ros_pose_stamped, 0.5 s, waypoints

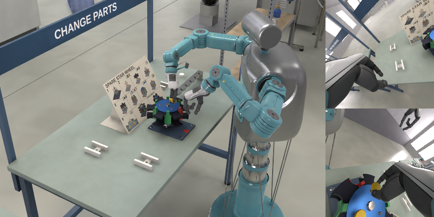R 472 -52 195, 0 0 -100, 0 100 0, 11, tips 15 28 124, 16 64 125, 7 44 63. L 402 300 346, 0 0 -100, -100 0 0, 6, tips 15 -32 124, 16 -62 125, 6 -44 74. Base. Camera 541 1841 1348, -1 -84 -54, -100 0 1
right_pose: {position: {x: 0.4722, y: -0.0524, z: 0.1953}, orientation: {x: -0.002, y: -1.000, z: 0.000, w: 0.001}}
right_gripper: {position: 0.0111}
right_thumb: {thumb_x: 0.0153, thumb_y: 0.0281, thumb_z: 0.1241}
right_index: {index_x: 0.0159, index_y: 0.0639, index_z: 0.1253}
right_middle: {middle_x: 0.0067, middle_y: 0.0444, middle_z: 0.0626}
left_pose: {position: {x: 0.4022, y: 0.3000, z: 0.3464}, orientation: {x: 0.709, y: -0.706, z: -0.001, w: 0.001}}
left_gripper: {position: 0.0059}
left_thumb: {thumb_x: 0.0153, thumb_y: -0.0319, thumb_z: 0.1242}
left_index: {index_x: 0.0158, index_y: -0.0618, index_z: 0.1249}
left_middle: {middle_x: 0.0062, middle_y: -0.0438, middle_z: 0.0739}
base: {forward: 0.0000, left: 0.0000, turn_left: 0.000}

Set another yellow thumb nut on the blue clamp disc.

right_pose: {position: {x: 0.4803, y: -0.0458, z: 0.1756}, orientation: {x: -0.005, y: -1.000, z: 0.000, w: -0.001}}
right_gripper: {position: 0.0000}
right_thumb: {thumb_x: 0.0174, thumb_y: 0.0504, thumb_z: 0.1170}
right_index: {index_x: 0.0191, index_y: 0.0417, index_z: 0.1172}
right_middle: {middle_x: 0.0068, middle_y: 0.0444, middle_z: 0.0625}
left_pose: {position: {x: 0.4019, y: 0.2996, z: 0.3468}, orientation: {x: 0.709, y: -0.706, z: -0.001, w: 0.001}}
left_gripper: {position: 0.0061}
left_thumb: {thumb_x: 0.0154, thumb_y: -0.0323, thumb_z: 0.1243}
left_index: {index_x: 0.0157, index_y: -0.0618, index_z: 0.1249}
left_middle: {middle_x: 0.0063, middle_y: -0.0439, middle_z: 0.0733}
base: {forward: 0.0001, left: 0.0000, turn_left: 0.000}
